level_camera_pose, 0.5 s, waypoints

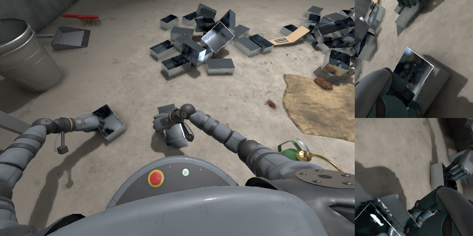R -78 607 290, -13 93 35, -94 0 -35, 0, tips 18 40 124, 25 52 125, 5 51 124, -12 50 122, -28 50 110. L -405 611 285, -12 97 23, -88 1 -47, 0, tips 15 -41 124, 17 -54 126, 3 -52 124, -12 -49 121, -27 -50 110. Head -10 60. Camera 643, 0 87 50, 100 0 0
R480652322487593535406500465000t500500500i500500500m500500500r500500500l500500500 L399653321488597523412501453000t500500500i500500500m500500500r500500500l500500500 E500500

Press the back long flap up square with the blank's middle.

Rt501528486i494483492m500495497r500496498l500499500 L399653321488597523412501452001t504472486i503520491m501506497r500501499 E497499
